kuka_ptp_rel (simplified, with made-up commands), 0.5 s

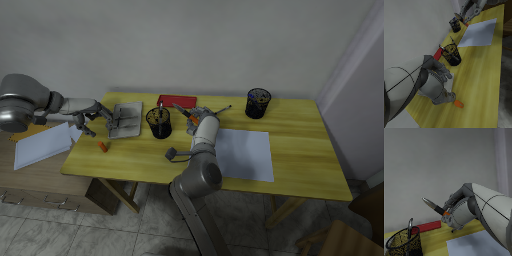R joints 4 13 -30 120 -34 -44 87, 608 -108 161, 70 50 -50, 71 -48 51, 9, tips 16 36 133, 25 61 135, 6 61 135, -11 68 132. L joints 48 73 -60 129 63 -48 31, 548 207 124, -9 -8 -99, -74 67 1, 38, tips 14 -23 134, 26 -78 135, 7 -78 135, -11 -43 71. Torso joints 652. Base. Camera 199 -199 627, 61 14 -78, 16 -99 -6

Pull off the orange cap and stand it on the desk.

R: GRIP(0.0)
L: PTP_REL {A1 2.21, A2 -6.45, A3 3.37, A4 0.25, A5 -4.14, A6 -10.29, A7 25.93}
L: GRIP(38.6)
